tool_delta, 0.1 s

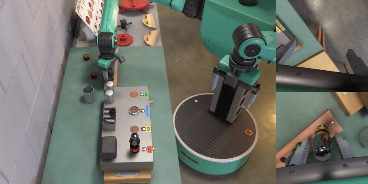R -147 1011 1063, 1 100 0, -47 0 -89, 56. L 284 671 612, 0 100 0, 75 0 -67, 110. Base. Camera 1094, 0 73 68, 100 1 0

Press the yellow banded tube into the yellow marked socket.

R500500500500500501460 L500500500500500500500 B500500500
